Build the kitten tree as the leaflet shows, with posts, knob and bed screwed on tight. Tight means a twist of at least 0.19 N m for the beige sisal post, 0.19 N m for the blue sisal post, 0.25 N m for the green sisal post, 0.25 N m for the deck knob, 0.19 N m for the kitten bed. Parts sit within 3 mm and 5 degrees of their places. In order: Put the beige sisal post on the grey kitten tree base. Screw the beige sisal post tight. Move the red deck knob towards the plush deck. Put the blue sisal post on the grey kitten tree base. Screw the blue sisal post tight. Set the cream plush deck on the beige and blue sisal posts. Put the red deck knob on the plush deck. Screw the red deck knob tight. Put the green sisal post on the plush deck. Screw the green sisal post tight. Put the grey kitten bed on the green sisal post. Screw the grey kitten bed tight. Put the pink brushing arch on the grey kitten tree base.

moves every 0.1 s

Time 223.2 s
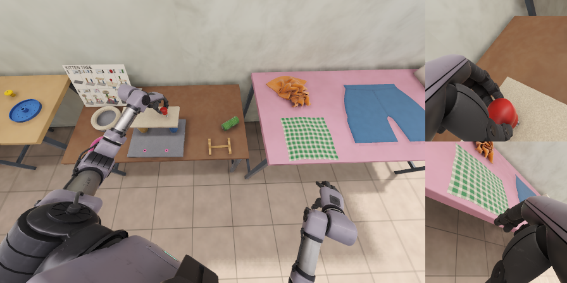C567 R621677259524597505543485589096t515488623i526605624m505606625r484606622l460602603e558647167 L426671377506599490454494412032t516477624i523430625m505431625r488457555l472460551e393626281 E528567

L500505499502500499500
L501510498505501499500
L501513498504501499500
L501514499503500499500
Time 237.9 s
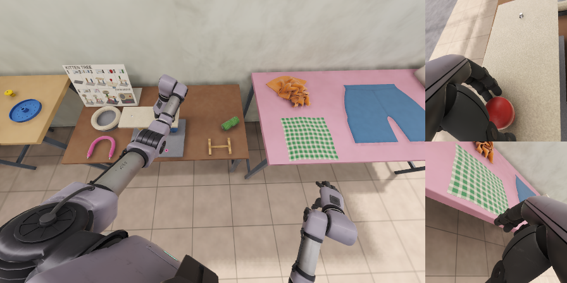C567 R621677259524597505543485589096t515488623i526605624m505606625r484606622l460602603e558647167 L427679376510598516579482559052t515487624i524420625m505420625r489460566l473462560e441621302 E528567

Lt500495500i500505500m500505500
L500500500500501500500t500496500i500505500m500505500
Lt500496500i500505500m500505500
L500501500500501500500t500496500i500505500m500505500
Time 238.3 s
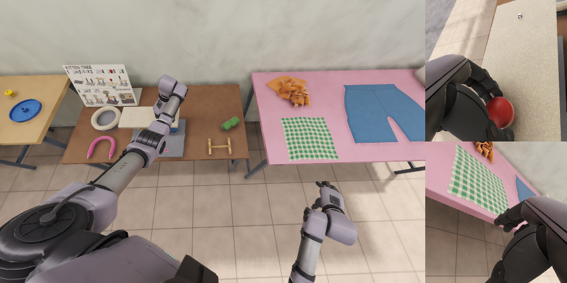C567 R621677259524597505543485589096t515488623i526605624m505606625r484606622l460602603e558647167 L427679376510598516579482558041t515482624i523425625m505425626r489460566l473462560e440621302 E528567

Lt500496500i500505500m500502500
L500500500500501500500t500496500i500499500m500500499
L500499501500502500500t500496500i500499500m500499500
L500500501500503500500t500498500i500503500m500502500
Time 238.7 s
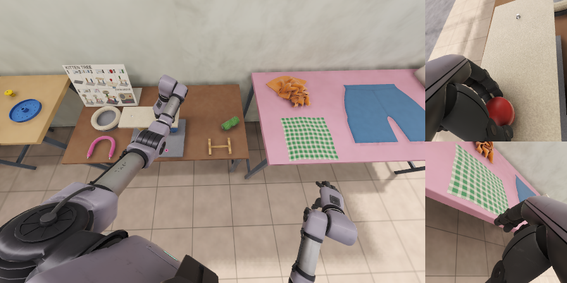C567 R621677259524597505543485589096t515488623i526605624m505606625r484606622l460602603e558647167 L427679376511598516581482556038t515478624i523425626m505425626r489460566l473462560e440622301 E528567

L500500500500505500500t500492499i499509499m500507499r500500498l500500498
L500500500500510500500t501485497i499512498m500511497r500500497
L500500500500517500500t501481495i499511497m500510496r500500497l500500497
L500500501500529500500t501480494i499512497m500511496r500500497
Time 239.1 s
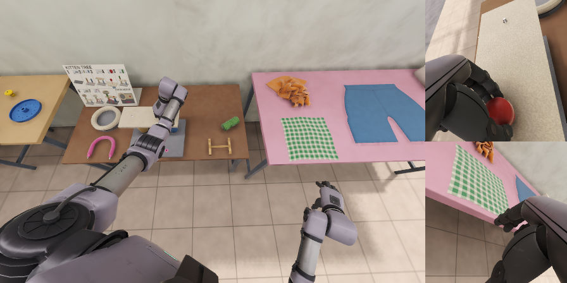C567 R621677259524597505543485589096t515488623i526605624m505606625r484606622l460602603e558647167 L427679376514598513590482539034t516477624i523428625m505428625r489460563l473462557e439625299 E528567

L500499501500540500500t501480495m500511497r500500497l500500498
L500499501500550500500r500500497l500500498
L500499501500556500500r500500497l500500498
L500499501501559500500
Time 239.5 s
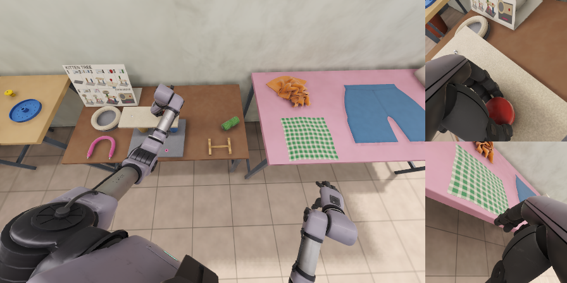C567 R621677259524597505543485589096t515488623i526605624m505606625r484606622l460602603e558647167 L427679376519598500592482466034t516477624i523428625m505428625r489460559l473462554e430635288 E528567

L500499501501559499500r500499497l500499498
L501499501500559499500
L501499501500559500500
L501499501500560499500r500499499l500499498
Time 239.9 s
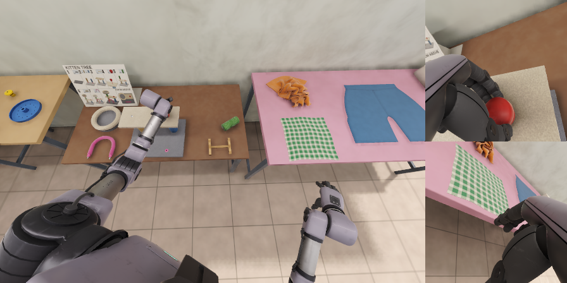C567 R621677259524597505543485589096t515488623i526605624m505606625r484606622l460602603e558647167 L427679376511598485532482407034t516477624i523428625m505428625r488459557l473461553e414637280 E528567

L501499500500559499500
L501499500500558499500
L501499500500560498500
L501499500500559498500
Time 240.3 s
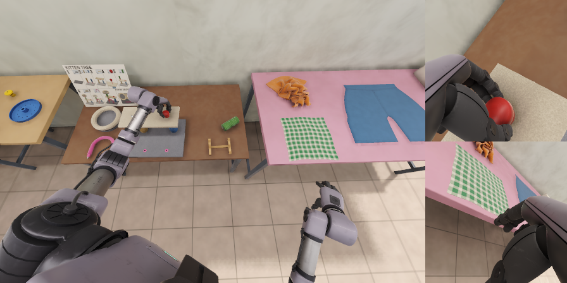C567 R621677259524597505543485589096t515488623i526605624m505606625r484606622l460602603e558647167 L427679376496598481450481416034t516477624i523428625m505428625r488458556l472460551e404630284 E528567

L500499500500559499500
L500499500500559499500
L500499499499558499500
L500498499499548499500
